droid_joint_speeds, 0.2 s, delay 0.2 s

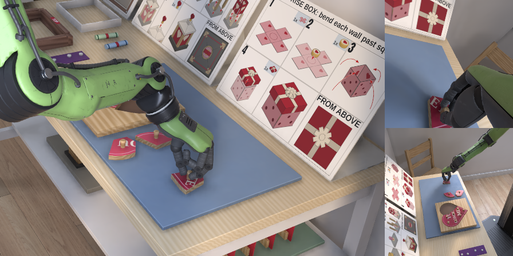R joints -18 38 94 -65 80, 343 -468 41, -1 1 -100, 44 -90 -1, 4, tips 15 36 124, 24 56 126, 7 54 125, -10 40 61. Torso joints 831. Base. Camera -519 -1012 795, 71 45 -54, 58 -81 9

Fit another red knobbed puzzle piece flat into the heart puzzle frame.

[-0.02, 0.04, 0.09, -0.09, 0.09, 1.00, 0.000, 0.000, 0.000, 0.000, 0.000, 0.000, 0.000, 0.000, 0.000, 0.000, 0.000, 0.000, 0.000, 0.000, 0.000, 0.00]
